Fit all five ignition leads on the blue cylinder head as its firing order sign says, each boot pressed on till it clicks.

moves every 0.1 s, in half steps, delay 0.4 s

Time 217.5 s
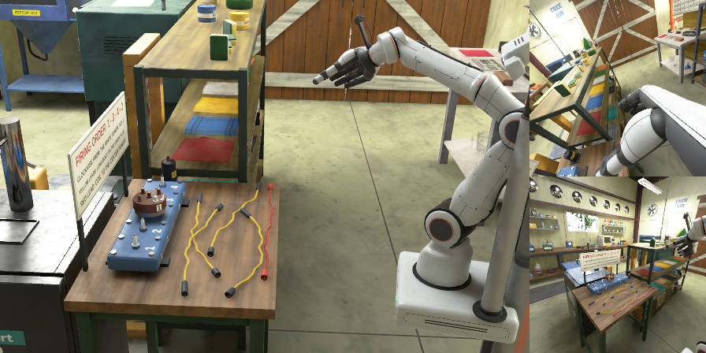C525 R555633709422558524537511592136t521485675i530648677m506649678r482650673l460647646e668631596

hold
Ri499500500m500498500
Ri497500500m500473498r500485502l500497502
Ri494500500m501437479r501441491l502469509
Ri493500499m502423446r502416458l509424494
Rm503444439r503429424l510414454
Rm502477456r502468434l506446431
Rm501495483l502485448
Rm500498491r501500492l500500482
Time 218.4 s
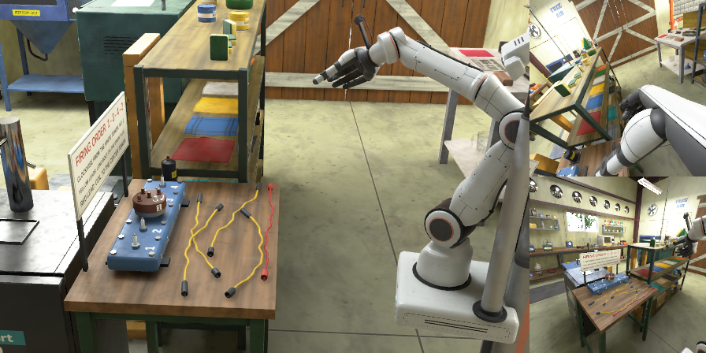C525 R555633709422558524537511592119t521485675i525648677m506601666r483608670l462627654e668631596

Rm500500494r501500497l501500497
R500494500l501500498
R500482500e500482500
R500466500e500464500
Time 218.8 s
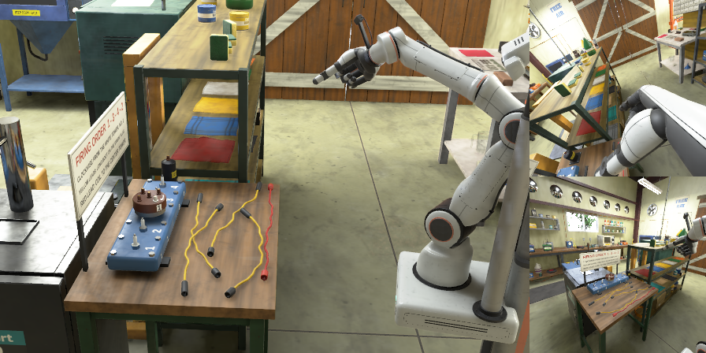C525 R555633709422558524537511592097t521484675i522643678m509562611r485557596l469555588e668631596

R500452500l500501499e499456502
R500450500l500501499e496458503
R499456502e497460501
R499460502e500460500
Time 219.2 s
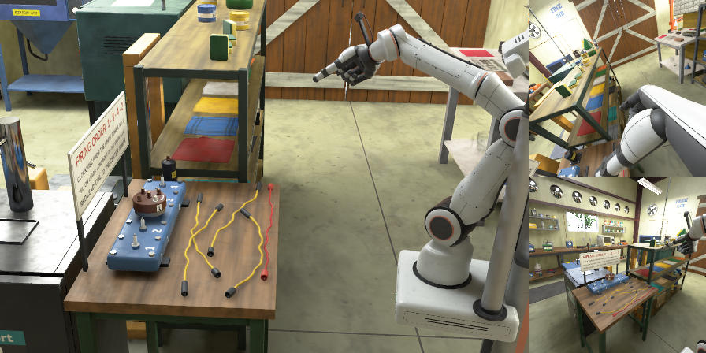C525 R555630708422558524537511592097t521484675i522643678m509562606r486557594l470555586e668629596

R500462500e501460498
R500468500e504460497
R500482500e504472497
hold
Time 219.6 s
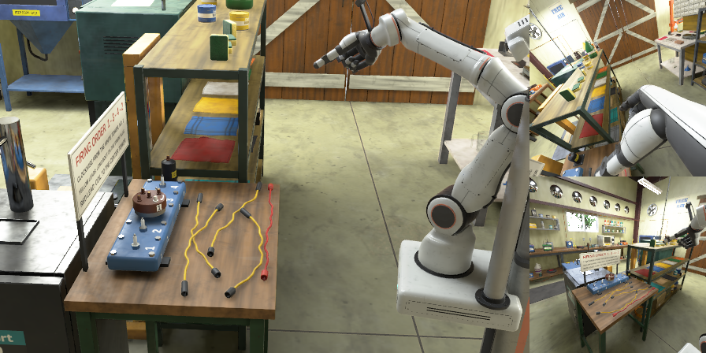C525 R555620709422558524537511592097t521484675i522643678m509562606r486557594l470555585e667620597

hold
hold
hold
hold
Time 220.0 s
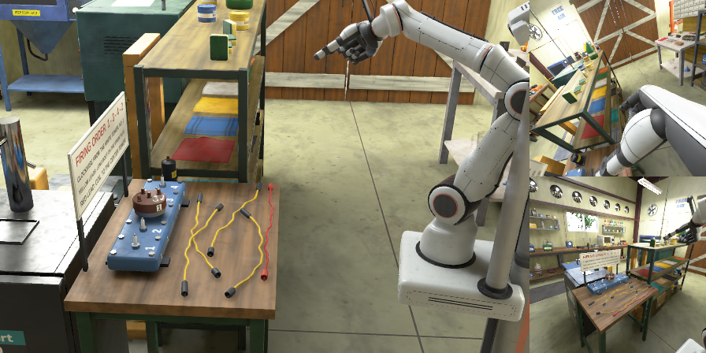C525 R555614708422558524537511592097t521484675i522643678m509562606r486557594l470555585e668612596

B505497500
B515491500
B528484500
B539478500
B546474501
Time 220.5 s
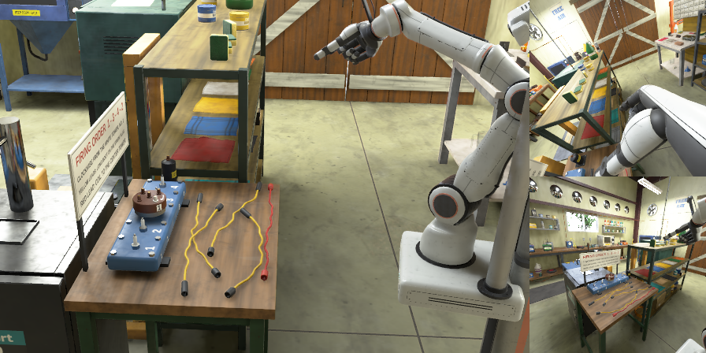C525 R555614708422558524537511592097t521484675i522643678m509562606r486557594l470555585e668612596

B549472501
B546473500
R503498499 B540477500
B529483500
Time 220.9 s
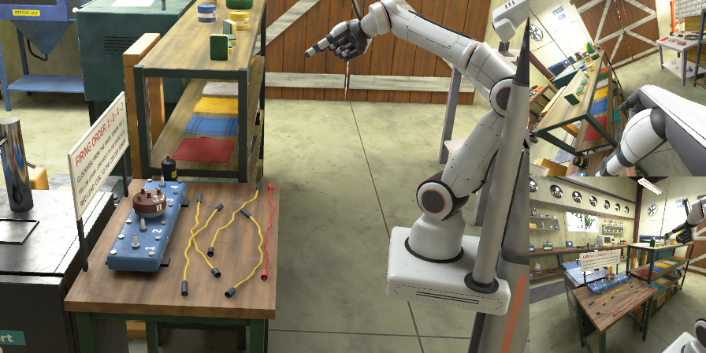C525 R546614717422557524537511592097t521484675i522643678m509562606r486557594l470555585e659612605

B516491500
hold
hold
hold
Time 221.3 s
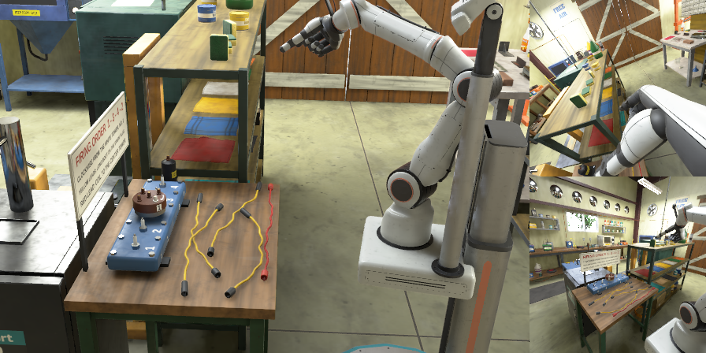C525 R528614733422558524537511592097t521484675i522643678m509562606r486557594l470555585e641612621

hold
hold
R492512485495500502500t500505501i499497500
R482524466487500502500t500510501i500491500
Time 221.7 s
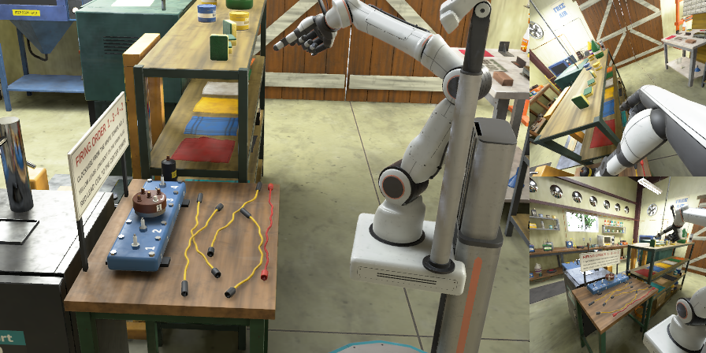C525 R525614736422558524537511592097t521484675i522643678m509562606r486557594l470555585e638612624

R468538449478502504500t500514501i500492500
R457550439468504506500t500513500i500494498
R451556434464506504500t500512500i500493499
R449554433465506502500t500513500i500489500
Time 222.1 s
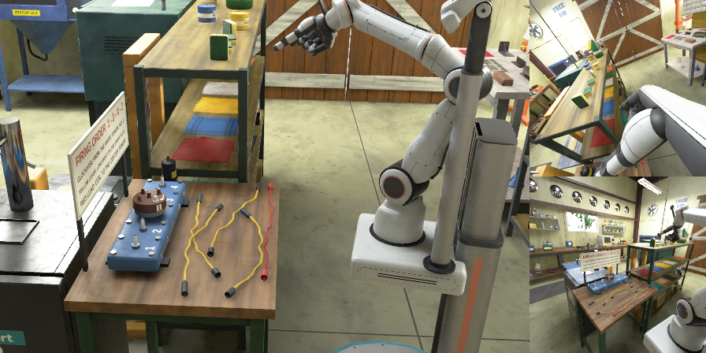C525 R524615734422558523537513592095t521485676i522641678m509562606r486557594l470556585e639612624

R446556431464506499500t500513500i500487500
R446556431462506498500t500512500i500488500
R447556432463508497500t500510499i500488495
R449556428466510496500t500509494i500488487
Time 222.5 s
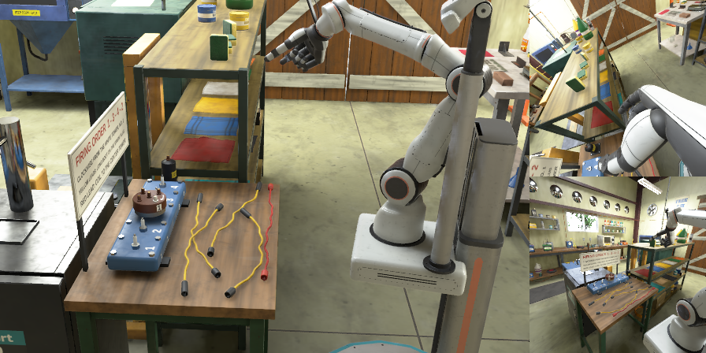C525 R516625721420559514539533586073t522502676i522630678m509562606r486557594l470556585e640611630

R450556427465510493500t500510487i501488480
R451556425465510493500t500508485i502490484
R453556426465510493500t500503492i502490492
R457556426466510491500t501505490i501495498
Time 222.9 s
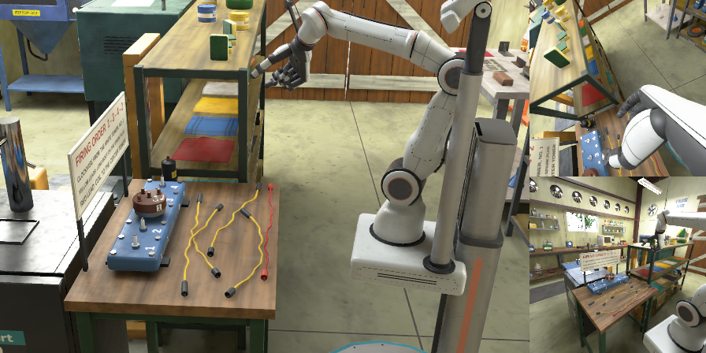C525 R504638705421561504545553571049t522517676i522614677m509562606r486557594l470556585e634608638

R461556423465510489500t502510493i500496500
R463554424465510489500t500503498i500498499m500500499
R465552428467512490500t500506500i501492497m500500496r500500497l500500497
R470550428468512488500t500499499i500497500m501500500r499500500l501500500
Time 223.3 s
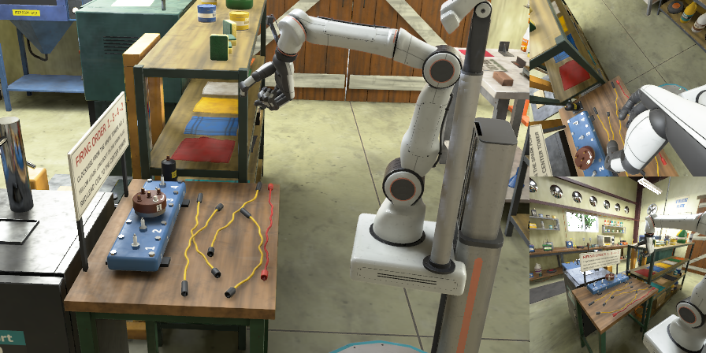C525 R494650689424565496555566552031t522528662i524599657m509562606r486557594l470556585e624606644

R472548429468512488500t501501497m500500501
R473548430468512488500t501500498r500500502l500500501
R475546435469512486500t501502499i500499500
R477544436469514486500t501508498i501493497m500500498r500501498l500500498
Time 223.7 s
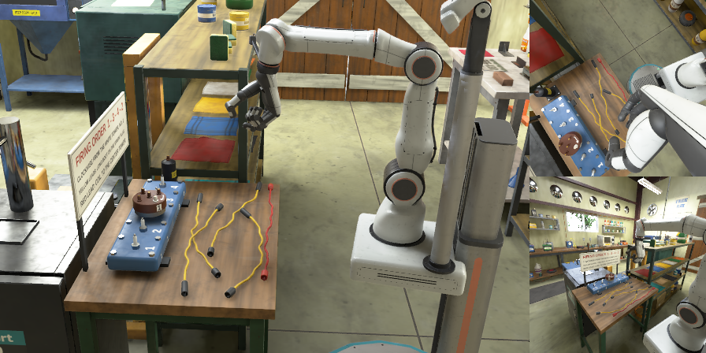C525 R486663671430570487565571529022t523534657i524594656m509562604r486557593l470556584e612605647

R478542439469514486500t500504500i500501500m500500501r500501500l501500500
R480540442469514486500i500502500m500500501r500500501
R481538445469514486500t500499501
R482534448472514485500
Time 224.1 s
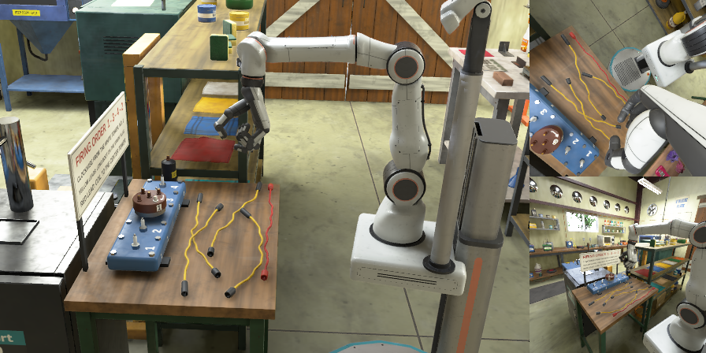C525 R480673655435573479574567506019t524536655i524592657m509562605r486557594l470555585e600605648

R485532451472516485500
R486532457472516485500
R486528461470516484500
R485526463472516485500
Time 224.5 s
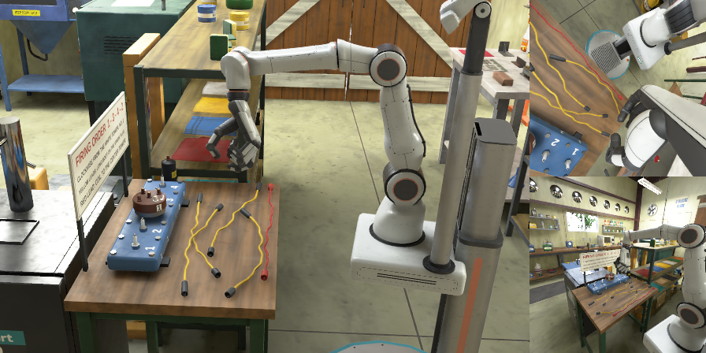C525 R476683641441575470581556483015t524541655i525593656m509562605r486557594l470555585e589607650

R487524468478514486500
R489520474484508492500
R494510486490504497500
hold
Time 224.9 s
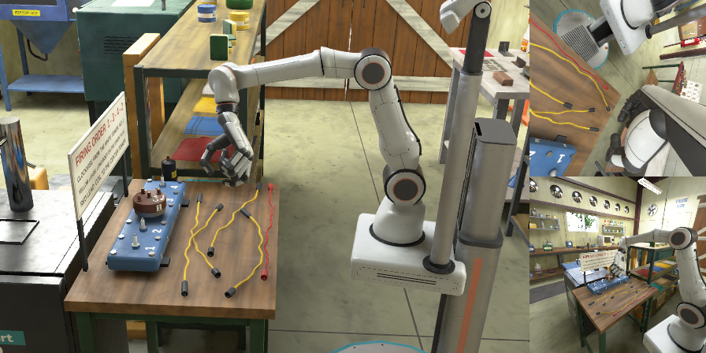C525 R472690631447576462584540463016t524540655i525593656m509562605r486557594l470555585e579611651

hold
hold
hold
hold
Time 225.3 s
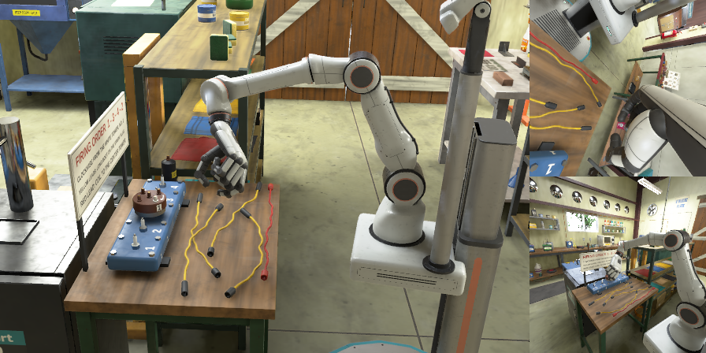C525 R470694624450575457583528452016t524540655i525593656m509562605r486557594l470555585e573613651

R504496500
hold
hold
hold
R511518492498500499500
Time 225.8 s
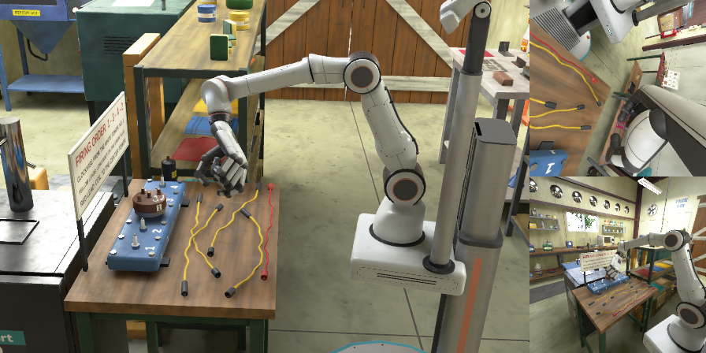C525 R470694624449574456583528452016t524540655i525593656m509562605r486557594l470555585e574613652

R522540480496498498500
R535562468488496496500
R543576461479494496500
R548588460475494496500
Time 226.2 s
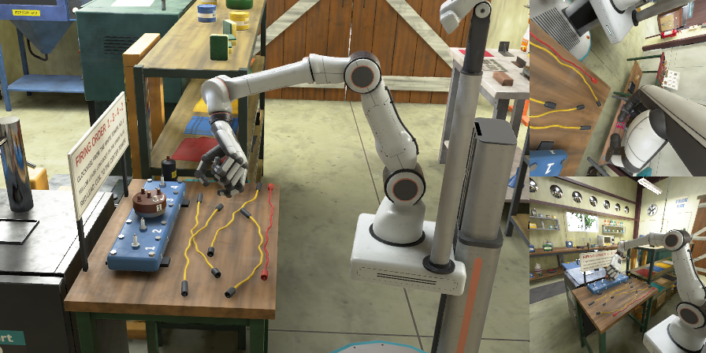C525 R470694624449574456583528452016t524540655i525593656m509562605r486557594l470555585e574613652

R550588461474492493500
R548586460472492492500
R544590460472492492500
R536592458473492495500
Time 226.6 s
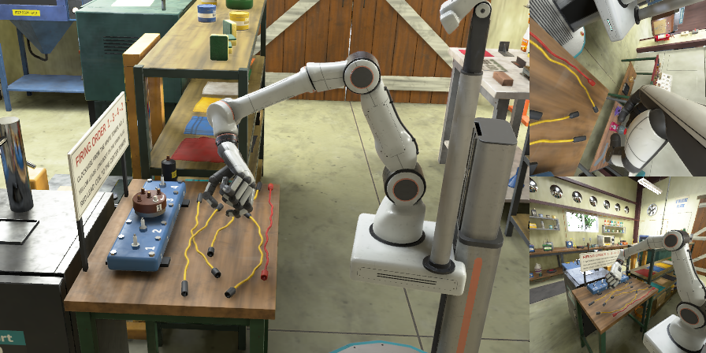C525 R478709616453570447585521452016t524540655i525593656m509562605r486557594l470555585e573613651

R528592458476492494500
R518576466482494495500
R507552474
R505524487497500501500
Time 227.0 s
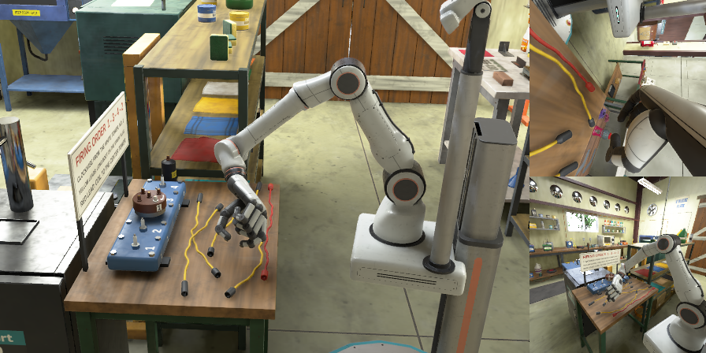C525 R487729606460560431589507454016t524540655i525593656m509562605r486557594l470555585e564618652

R504506497500500500500
hold
hold
R497506489500504500500
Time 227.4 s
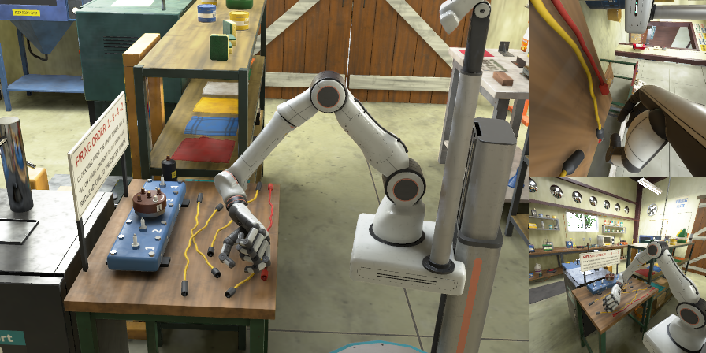C525 R490743598464553423590500457016t524540655i525593656m509562605r486557594l470555585e552628652

R491514475500508500500
R488524467500512500500
R487530468502514501500
R490532477
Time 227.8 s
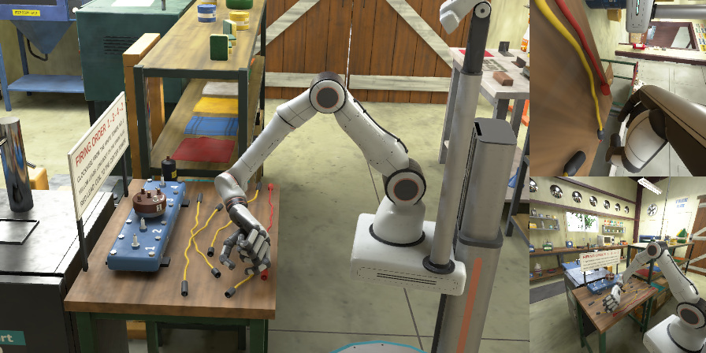C525 R490744598463553424590500456016t524540655i525593656m509562605r486557594l470555585e551628652

R494530486499504502500
R497524492
R500516496
hold
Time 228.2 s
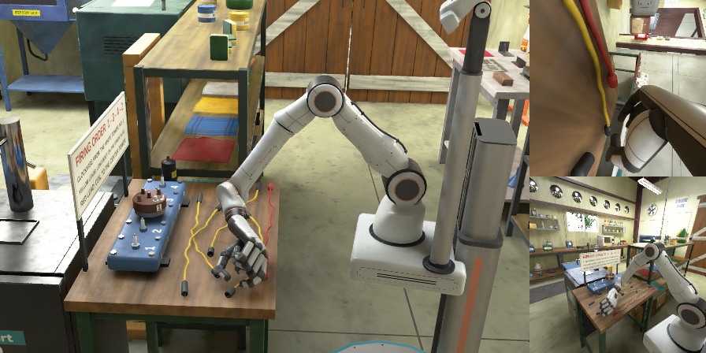C525 R487750591457554427586500449016t524540655i525593656m509562605r486557594l470555585e549630650

R502500501
hold
hold
R502498501t500507500i500496500
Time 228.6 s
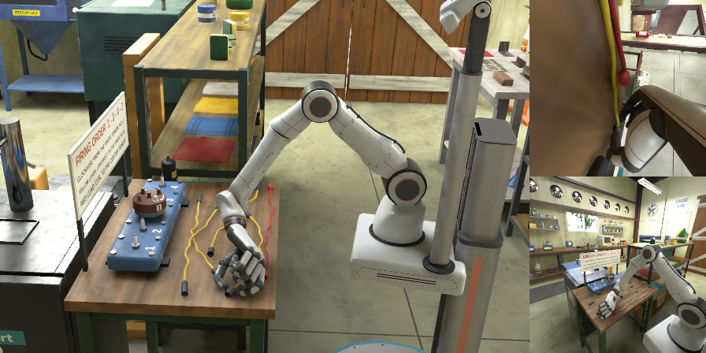C525 R486755589457553427586500448016t524540655i525593656m509562605r486557594l470555585e545634648

hold
R500498500i500495500
R501498498i500495500
R501498498
Rt500501500i501495500
R500498500t500502500i500499500
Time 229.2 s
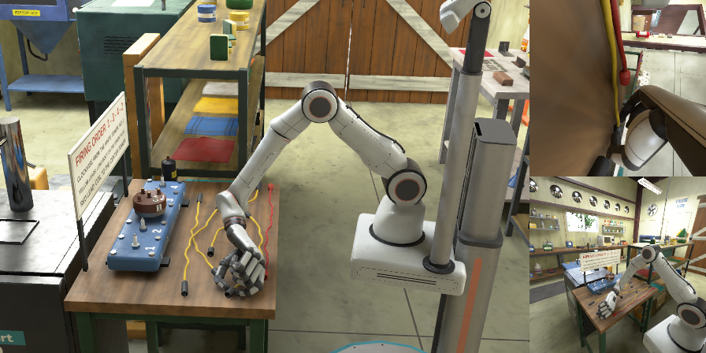C525 R485755589456553428586500448010t524545655i525590656m509562605r486557594l470555585e545634648

R501498498t500501499i500497499r500500499
Rt501507496i501491495m500500497r500500496l500501497
Rt502514493i503485492m500499495l501500496
Rt502516492i503484491r500500496l501500496
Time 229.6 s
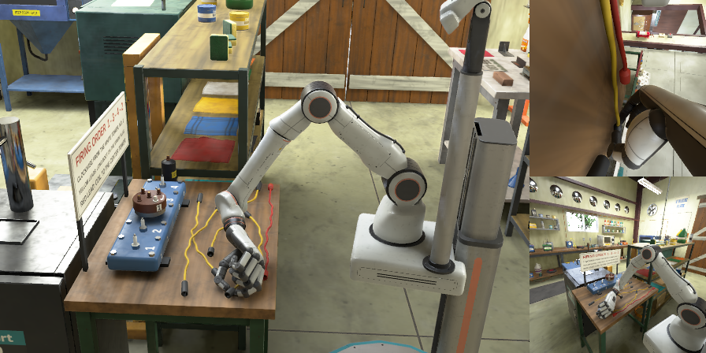C525 R485755589456553428586500448005t524547655i525586657m509562605r486557594l470555585e545634648

Rt502517493i503483492m500500495r500500496l501501496
R501496503502500501500m500500495r500500496l501501496
R497484505505496503500r500500496
R493472510510492507500m500500496r500501496l500501497
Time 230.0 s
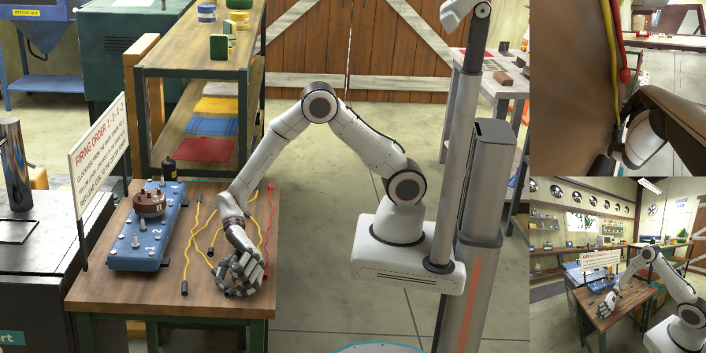C525 R485755588456553428586500448003t525549653i525584656m509561602r486557591l470556582e545634648

R486468510516488513500m500500496r499501496l500501497
R479472509521484516500
R475474509525482517500t502517492m500501496r499501497l500501497
R475476509524482519500
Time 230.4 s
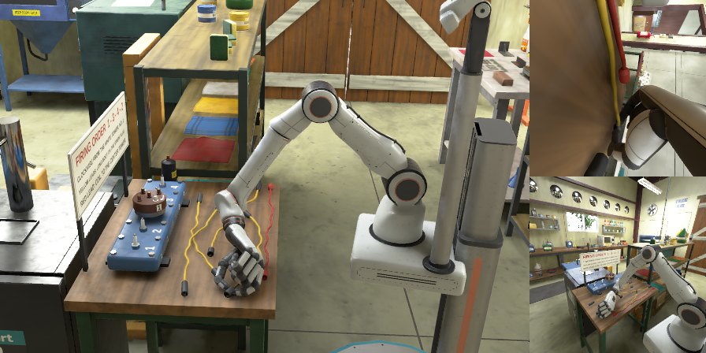C525 R484754589457554428586502449002t525549654i525584657m509561596r486557586l471557577e546633648

R474476511524482519500
R472476510527484518500m500502498r500502498l500501499
R469476511527484518500
R468476513527484518500
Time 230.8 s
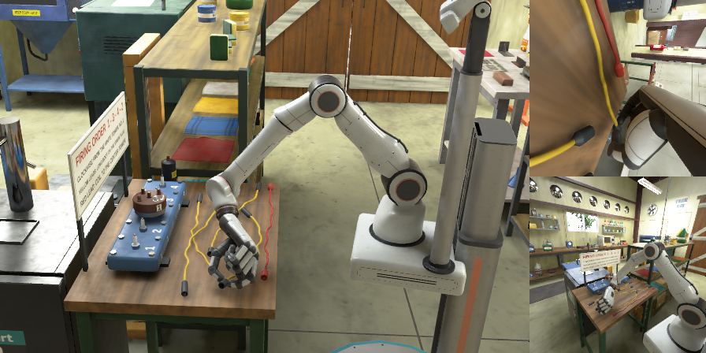C525 R480749591458560432590518461003t525549654i525584656m509561592r486558582l470558574e551629646

R465474516527484517500r499502499
R462474516527484517500
R461476518527486517500
R461476518527486517500
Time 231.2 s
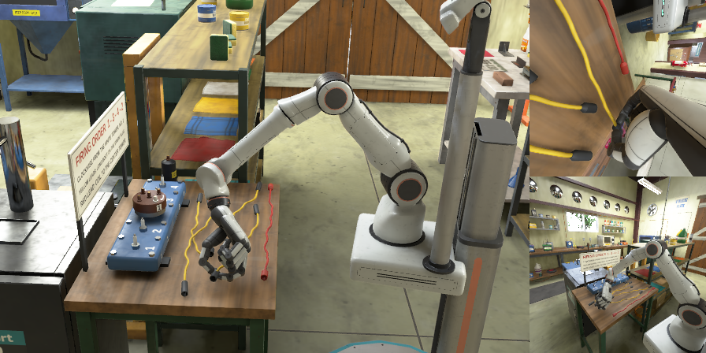C525 R473744593458566438590537479004t525549654i525584656m509564589r486560580l469559572e554626642

R458474521527486517500
R455472522527486517500
R456474524527486517500
R454472528529486517500
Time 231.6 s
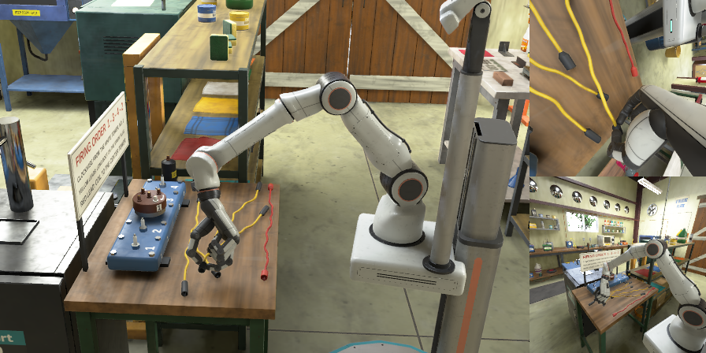C525 R465740598457573447586551499004t525549654i525584656m509564589r485561579l469560572e555625639

R452472531530486516500
R451472533530486516500
R449474537530486516500
R450472539531488514500
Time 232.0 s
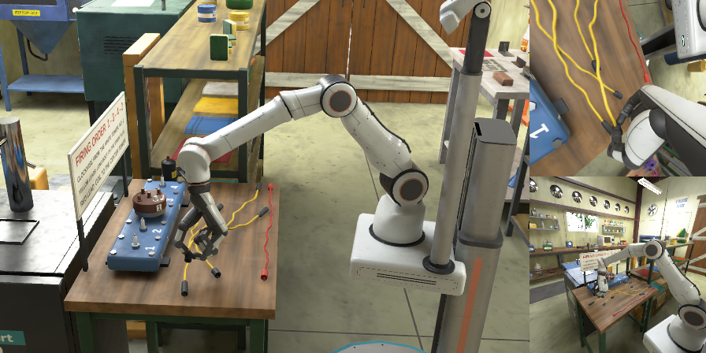C525 R454735603453577457578559520004t525549654i525584656m509564589r485561579l469560572e555626636

R450470544531488514500
R448472547532488512500
R447472554531488509500
R447472558531486509500
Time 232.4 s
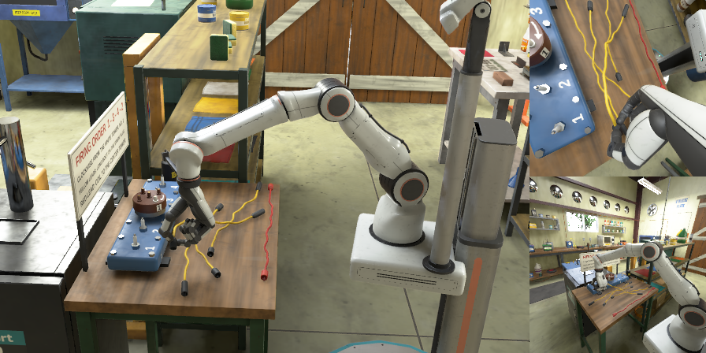C525 R442729611449580468567560542004t525549654i525584656m509564589r485561579l469560572e553628634

R447470567534486509500
R449470573535486507500
R453472577532486503500
R458474582531486501500
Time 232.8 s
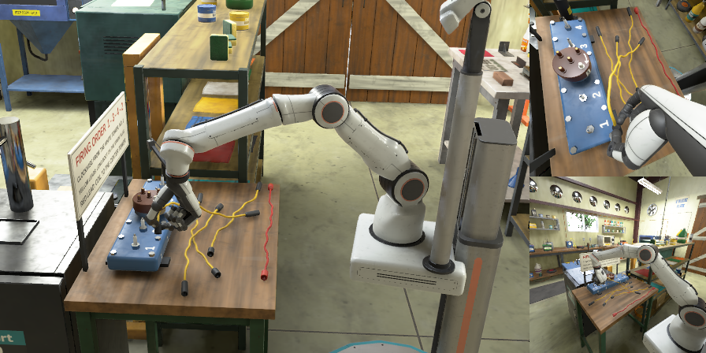C525 R430723622445581481557553562004t525549654i525584656m509564589r485561579l469560572e548633632

R461476583532486499500
R466480586531484496500
R474486585531482492500
R481492580528482490500
